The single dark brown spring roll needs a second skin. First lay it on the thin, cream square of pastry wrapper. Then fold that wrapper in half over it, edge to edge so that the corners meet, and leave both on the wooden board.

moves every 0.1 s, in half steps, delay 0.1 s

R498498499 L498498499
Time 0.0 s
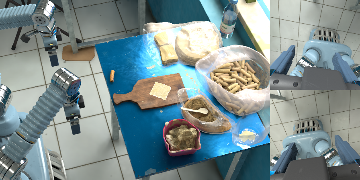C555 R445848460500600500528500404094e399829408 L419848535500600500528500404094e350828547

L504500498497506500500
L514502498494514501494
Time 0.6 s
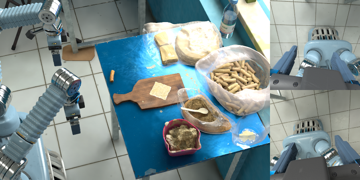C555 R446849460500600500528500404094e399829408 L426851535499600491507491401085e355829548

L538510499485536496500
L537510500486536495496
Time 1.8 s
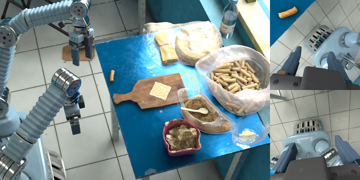C555 R446849460500600500528500404094e399828408 L449857535498593462439469427065e375834551

L536510499484532485500
L536508499484532485496
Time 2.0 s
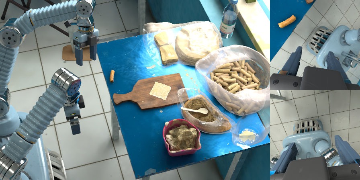C555 R446849460500600500528500404094e399828408 L452859535497591458429468437062e380835552

L537508500485532484500
L538508499485530484497
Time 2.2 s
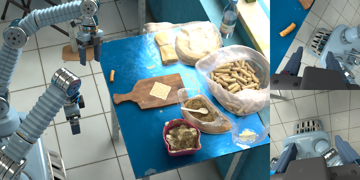C555 R445849460500600500528500404094e399828408 L456860535497588453421469448058e383837553

L538508499483530482500
L537510498484530481497
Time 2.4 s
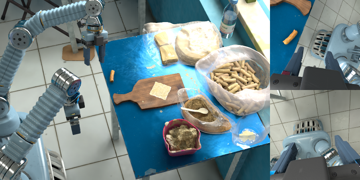C555 R445849460500600500528500404094e399828408 L460861535496585448414471458055e388840554

L537512500484528481500
L536512499484528481496
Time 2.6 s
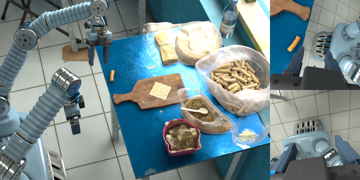C555 R445849460500600500528500404094e399828408 L465862535496582443407476472052e395845556

L537518500484528478500
L537520500484528478500
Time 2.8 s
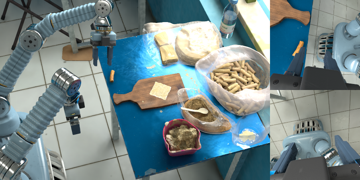C555 R446849460500600500528500404094e399828408 L469865535496579439403482483048e399848557

L536522499484526478500
L536526499484526478496
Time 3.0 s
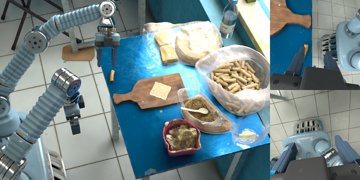C555 R445849460500600500528500404094e399828408 L472866535496576436401487491048e401850557

L530522500487522480500
L523516500489516484500
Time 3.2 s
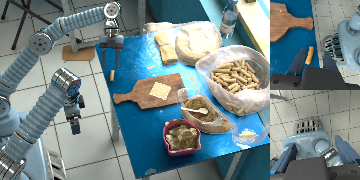C555 R445849460500600500528500404094e399828408 L476869535495573432400494501044e405854558

L513508500494508491500
L504502501498504496500
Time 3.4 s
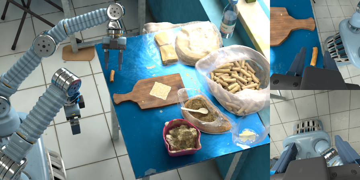C555 R446849460500600500528500404094e399828408 L478871535495571429400500506044e409858558

hold
hold
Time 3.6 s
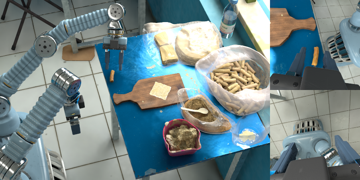C555 R445849460500600500528500404094e399828408 L479871535495571429400500507044e409859558

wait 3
L497494498
hold
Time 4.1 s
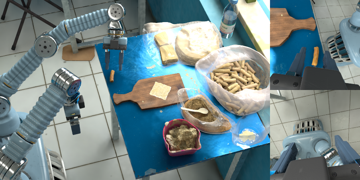C555 R445849460500600500528500404094e399828408 L479871535495571429400500507044e409859558

L497494498
hold
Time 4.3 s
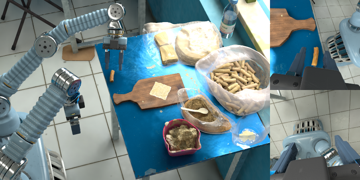C555 R445849460500600500528500404094e399828408 L478871535495571430400500507044e409858558

hold
L497500498
L492514494
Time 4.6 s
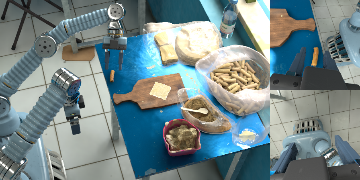C555 R445849460500600500528500404094e399828408 L478871535495571430400500507044e409858558

L488528489500502500494
L487534488
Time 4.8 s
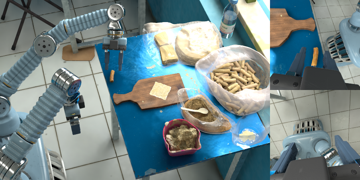C555 R446849460500600500528500404094e399828408 L478872535495571430400500507044e407857559

L490534487500502500496
L494528491
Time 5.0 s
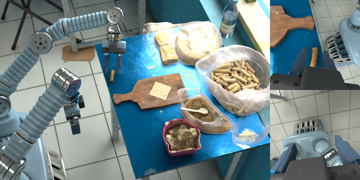C555 R445849460499600500528500404094e399828408 L477876533494571429400500508038e404855560

L499520494
L500514497
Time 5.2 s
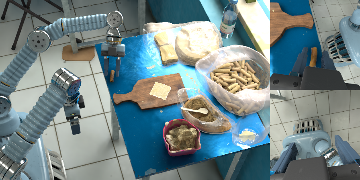C555 R445849460499600500528500404094e399828408 L476879532494571429400500508036e402854562

L498510499
L497506500
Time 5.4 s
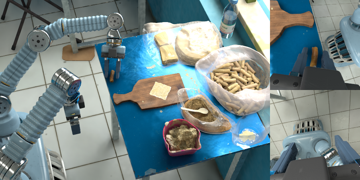C555 R446849460500600500528500404094e399828408 L476881532494571429400500508036e402854562

hold
hold
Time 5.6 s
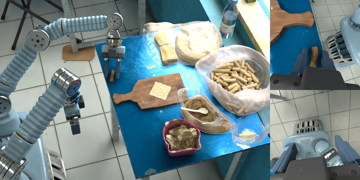C555 R445849460500600500528500404094e399828408 L476881532494570429400500508036e402854562

L498500499501500498497
L498496499
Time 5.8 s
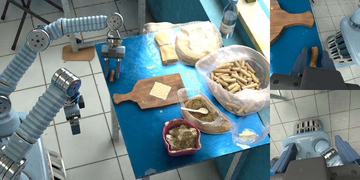C555 R445849460500600500528500404094e399828408 L476881532494570429400500508033e402854562

L500496500501500498497
hold
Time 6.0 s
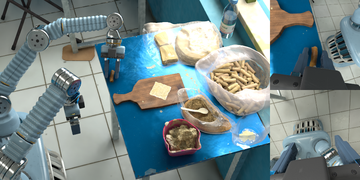C555 R446849460500600500528500404094e399829408 L476881532495571429400500508030e401854562

L498496499500500500497
hold
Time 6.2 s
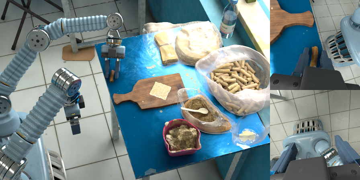C555 R446849460500600500528500404094e399829408 L476881532495571429400500508027e402854562

L498496499500500500497
hold
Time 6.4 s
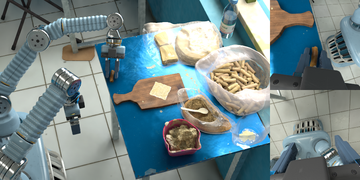C555 R445849460500600500528500404094e399829408 L476881532495571429400500508024e402854562

L498496499500500500497
hold
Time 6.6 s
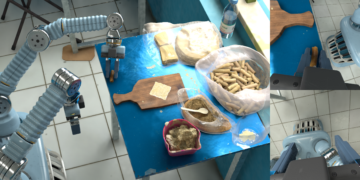C555 R445849460500600500528500404094e399828408 L476881532495571429400500508021e402854562

L498498499500500500497
hold
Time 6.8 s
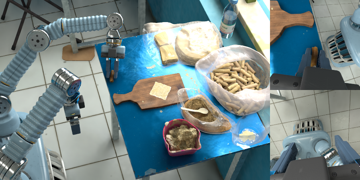C555 R445849460500600500528500404094e399828408 L476881532494570429400500508018e402854562

L498498499500500500497
hold
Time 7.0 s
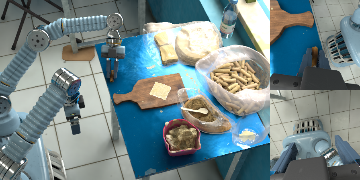C555 R445849460500600500528500404094e399828408 L476881532494570429400500508016e402854562

L498496499500500500497
hold
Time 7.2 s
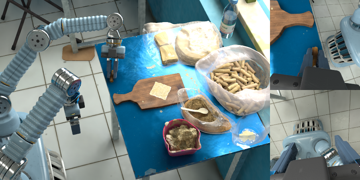C555 R445849460500600500528500404094e399828408 L476881532494570429400500508015e402854562

hold
L500494500
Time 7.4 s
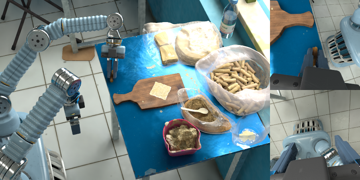C555 R445849460500600500528500404094e399828408 L476881532494570429400500508013e402854562

L505480496503494500497
L513464492503484500496
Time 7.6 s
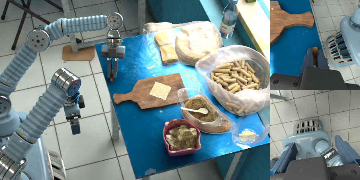C555 R445849460500600500528500404094e399828408 L477880532495571429400500508013e402854562

L525456486501474498508
L535462484500466500500
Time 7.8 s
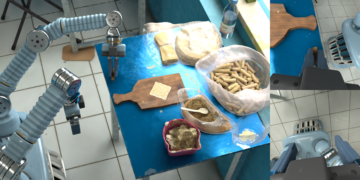C555 R445849460500600500528500404094e399828408 L478877531499571430400500501011e402853561

L540468483500460500508
L543472482500458500500
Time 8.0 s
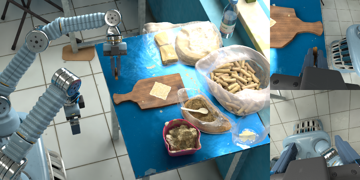C555 R446849460500600500528500404094e399828408 L482873529508571430401500488012e401852559

L546482479503460500500
L547492477506460502500
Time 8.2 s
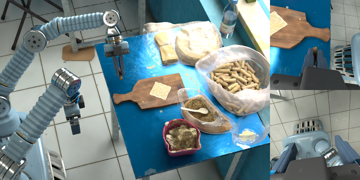C555 R445849460500600500528500404094e399828408 L487871528518572432403500474011e400850558

L547496477506460502500
L548498479504460501500
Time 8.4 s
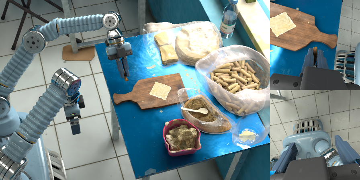C555 R446849460500600500528500404094e399828408 L493871525528574438410499457011e399848555

L547498480503460500500
L547496480501460498500
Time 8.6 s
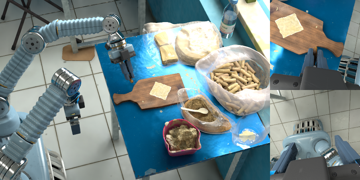C555 R446849460500600500528500404094e399828408 L498871523536574444416499445011e399846552

L547496480500460497500
L548496479498460496500
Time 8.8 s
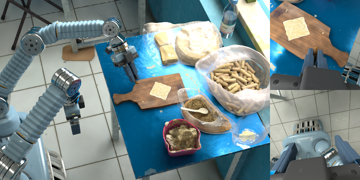C555 R445849460500600500528500404094e399828408 L502871521542574448423500437011e399846551

L548496479496460495500
L551498478496460495500
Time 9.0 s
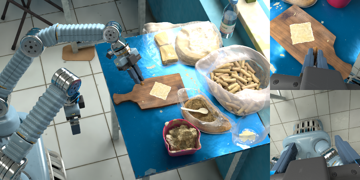C555 R446849460500600500528500404094e399828408 L507871519550573454432500427011e400845548

L554502478496460495500
L552506477498464496500
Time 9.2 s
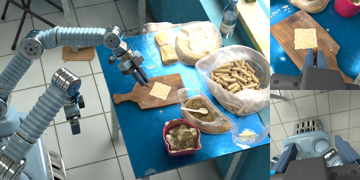C555 R446849460500600500528500404094e399828408 L514871516559571462446499416011e401844543

L544506481500470497500
L534504485501478498500
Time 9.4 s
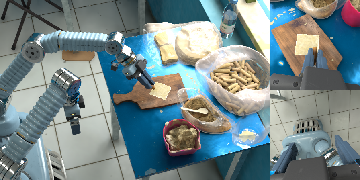C555 R446849460500600500528500404094e399828408 L518872515562571467454499411011e402844541

L519500492501486498500
L505498496
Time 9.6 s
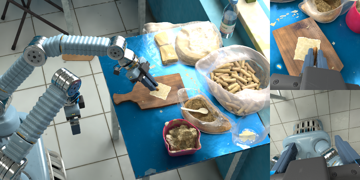C555 R446849460500600500528500404094e399828408 L521872513565571472460500408011e404845538

hold
hold
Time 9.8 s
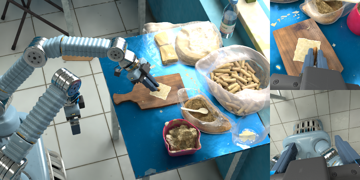C555 R446849460500600500528500404094e399828408 L522872513565571473461500408011e405845537

hold
hold
hold
L499498502
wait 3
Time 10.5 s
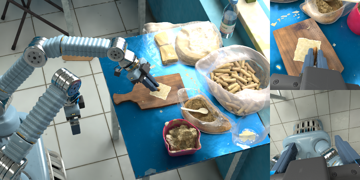C555 R446849460500600500528500404094e399828408 L522873513565571473461500408011e405845537

L514502495
L528508489
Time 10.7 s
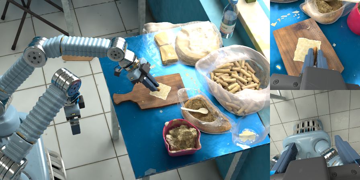C555 R446849460500600500528500404094e399828408 L522873513565571473461500408011e405845537

L532514487
L523514490
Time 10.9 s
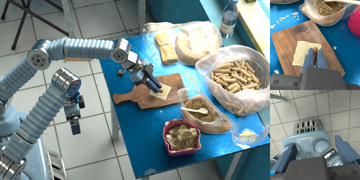C555 R446849460500600500528500404094e399828408 L526875512565571473461500408011e410849534

R497496500 L511514496
L501510498500498500515
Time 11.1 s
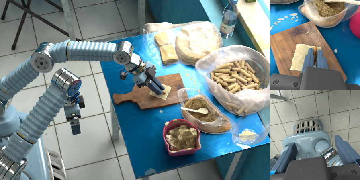C555 R446849460500600500528500404094e399828408 L528876511565571473461500408011e411850534

L497506500
L497500500500500500500
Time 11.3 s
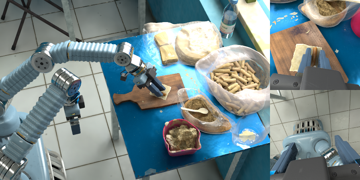C555 R445848460500600500528500404094e399828408 L528877511565571473462500408026e411850534

hold
hold
